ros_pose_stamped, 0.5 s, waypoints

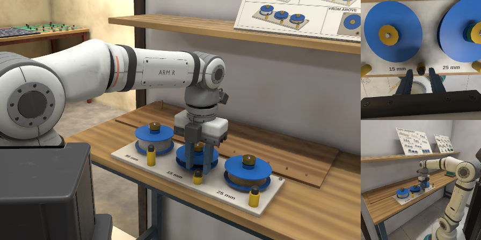R 263 -234 50, 0 0 -100, -59 -81 0, 33. Base. Camera -397 -123 438, 92 -9 -38, -9 -100 3
pose: {position: {x: 0.2633, y: -0.2341, z: 0.0500}, orientation: {x: -0.951, y: 0.309, z: 0.001, w: 0.001}}
gripper: {position: 0.0333}
base: {forward: 0.0000, left: 0.0000, turn_left: 0.000}

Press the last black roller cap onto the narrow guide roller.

pose: {position: {x: 0.2632, y: -0.2340, z: 0.0883}, orientation: {x: -0.951, y: 0.309, z: 0.000, w: 0.001}}
gripper: {position: 0.0621}
